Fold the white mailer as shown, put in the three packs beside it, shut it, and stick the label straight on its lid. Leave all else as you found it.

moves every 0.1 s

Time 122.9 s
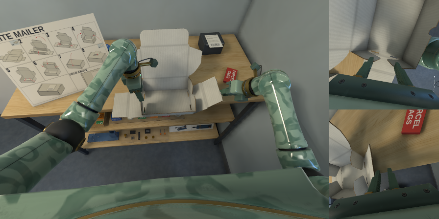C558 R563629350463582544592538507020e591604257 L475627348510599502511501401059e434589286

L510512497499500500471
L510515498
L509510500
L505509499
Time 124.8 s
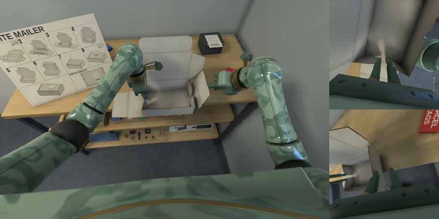C558 R546617349465583544593536506044e586604263 L480631348511599502511501401017e437590287

R463495498498499497540e481502514
R464504498499500495520
R470517500497499490500
R476527501495498485495
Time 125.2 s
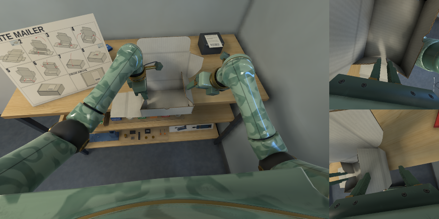C558 R533620349474587541596526506077e578605268 L479632348511599502511501401018e437590287

R482530503494498483500
R487527504494499481490
R493524504496500480500
R497523502499500480490
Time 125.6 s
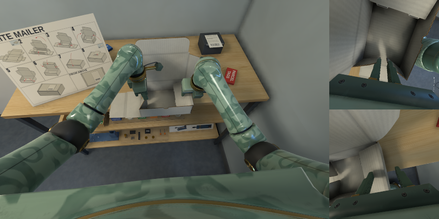C558 R528630350497594534600500507050e569604275 L480632348511599502511500401018e437590286

R502527501501500480500
R506530500501500482480
R507522500500500488500
R512513501499500494469
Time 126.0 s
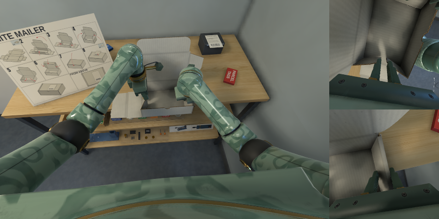C558 R529637351515592536598481507028e566603277 L480632348511599502511501401018e438590287

R513508501
R511508501
hold
hold
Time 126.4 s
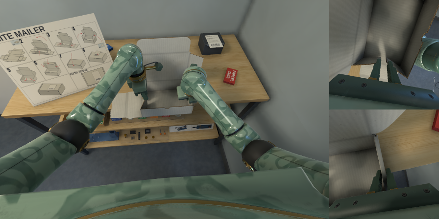C558 R530637351512593536598484508013e568603276 L480632348511599502511501401018e438590287

R510507501500501494500
hold
hold
hold
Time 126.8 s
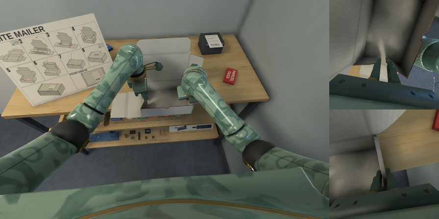C558 R530637351511593536599485508013e568603276 L480632348511599502511500401018e438590287

R509510501500501493508
R508513501
R508515501500501494508
R507516501499501496508
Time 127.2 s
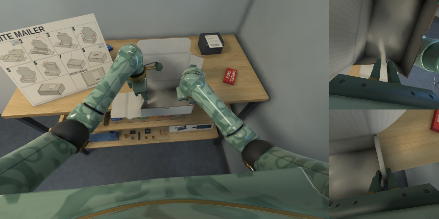C558 R530639351514592536598482507017e567603276 L480632348511599502511501401018e438590287

R507515500
R507512500499501497508
hold
hold
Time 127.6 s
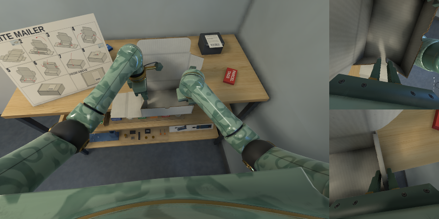C558 R530640351515592536598482507018e567603276 L480632348511599502511500401018e438590287

hold
hold
R505506501500500498522
R504501501500500499500
R499481501500500500500
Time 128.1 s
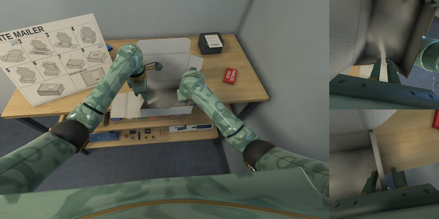C558 R531641351516592536598481507040e567603276 L479632348511599501511500401018e437590286

R497464500500500499500
R497457500e481498505
R498459500500501498500e479498506
R499473501
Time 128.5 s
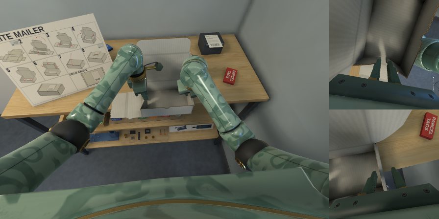C558 R530625350517592536598480507040e561603277 L480632348511599501511500401018e437590287

hold
R500499501
hold
R499501502500500500460
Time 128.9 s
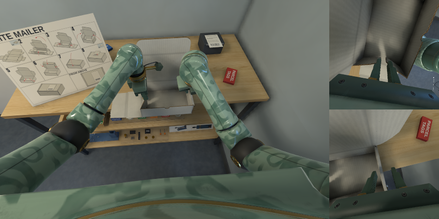C558 R530622351518592536598479506040e559603278 L480632348511599501511500401018e437590287

R495502514500499500500
R492503525500498500500
R494502521
R497502509
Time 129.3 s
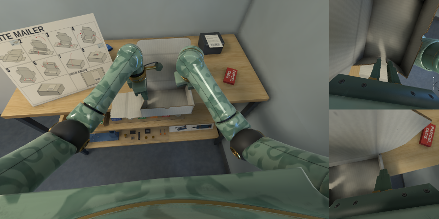C558 R528623357517592536597479508000e559599283 L480632348511599501511500401018e437590286

R499505502
R500510500
R500514500
R500513500
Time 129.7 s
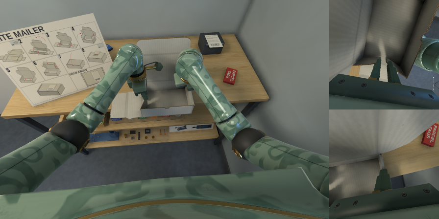C558 R528626358517592536597479508000e560599283 L480632348511599501511500401018e437590287

R500511500
R500507500499500501500
R499491499499499506500
R496472496501497510500e502502497
